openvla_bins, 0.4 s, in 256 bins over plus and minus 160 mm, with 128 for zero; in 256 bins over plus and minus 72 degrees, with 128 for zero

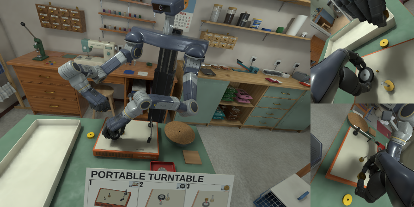R -288 42 725, -15 82 55, 98 21 -5, 8, tips 18 30 107, 19 62 108, 7 45 63, -10 43 56, -22 42 51. L -201 153 688, -17 82 55, 92 -6 38, 41, tips 16 -17 124, 24 -73 126, 6 -73 125, -10 -43 56, -22 -42 51. Base. Camera 634, 14 -82 -56

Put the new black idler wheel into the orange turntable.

128 128 128 128 128 128 0 128 128 128 128 128 128 128 128 128 128 128 128 128 128 128 126 133 131 128 128 128 70 128 128 128 128 128 128 128 128 128 128 128 128 128 128 128 128 128 128
